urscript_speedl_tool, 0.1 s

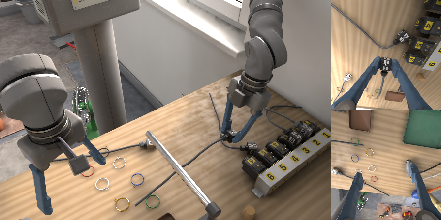R -189 489 290, 0 100 0, -60 0 -80, 124. L 188 573 493, -14 98 -10, 59 0 -81, 26. Camera 665, 0 70 71, 100 0 0

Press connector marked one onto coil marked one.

speedl(in_tool([0.000, 0.000, 0.000, 0.00, 0.00, 0.00]), a=5) # right
rq_move(0) # right
speedl(in_tool([0.123, 0.137, -0.098, 0.03, 0.18, 0.24]), a=5) # left
rq_move(255) # left
